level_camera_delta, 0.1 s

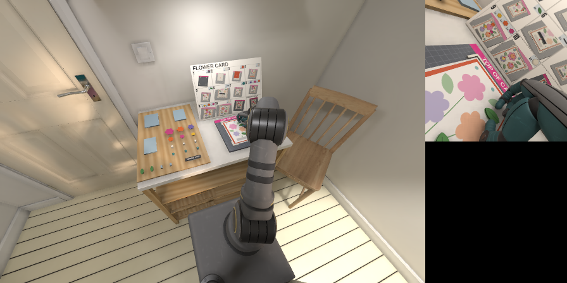R 167 564 599, 0 100 0, -49 1 87, 11, tips 14 23 91, 15 56 91, 5 36 62. Base. Head -18 50. Camera 579, 0 77 64, 100 0 0

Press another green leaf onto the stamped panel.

R505498488493500496499t500500500i500500500m500500500 B500500500 E501500
